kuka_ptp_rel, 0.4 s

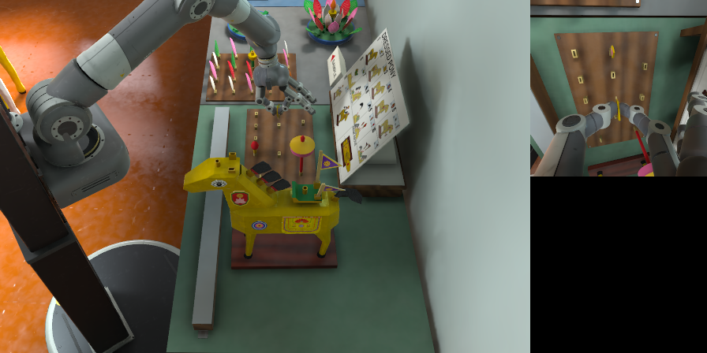R joints 4 57 18 85 -54 51 64, 694 39 118, 7 -19 -98, 75 -64 18, 0, tips 0 -12 175, 30 115 165, 0 7 178, -30 115 165. Torso joints 824. Base. Camera -23 -949 1266, 35 52 -78, 82 -57 -1

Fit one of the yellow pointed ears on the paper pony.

PTP_REL {A1 7.88, A2 -12.59, A3 1.38, A4 13.71, A5 4.57, A6 -3.49, A7 8.49}
SET_index({index_x 0.0, index_y -8.6, index_z 5.3})
SET_ring({ring_x 0.0, ring_y -9.4, ring_z 6.0})
